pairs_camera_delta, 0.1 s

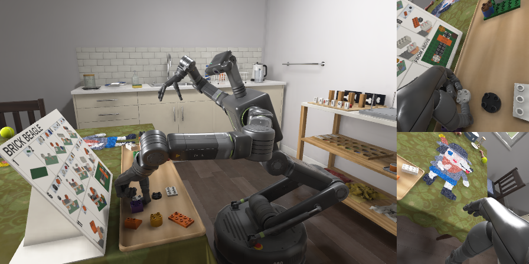R -159 -192 1429, 2 96 27, -99 6 -12, 96, tips 15 -12 123, 21 106 124, 4 106 125, -13 107 122, -28 104 102. L -185 210 748, 2 96 27, 83 13 -54, 16, tips 17 -24 106, 18 -66 107, 6 -44 73, -10 -40 65, -22 -39 59. Base. Camera 403, -2 -96 -27

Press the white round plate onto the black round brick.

R: position x=+0 y=+0 z=+0 | L: position x=+0 y=-5 z=-2 grip=-13 thumb thumb_x=+0 thumb_y=-9 thumb_z=-3 index index_x=+2 index_y=+9 index_z=-4 middle middle_x=+0 middle_y=+0 middle_z=-3 ring ring_x=+0 ring_y=+0 ring_z=-3 little little_x=+1 little_y=+0 little_z=-3 | base forward=+0 left=+0 turn_left=+0.0
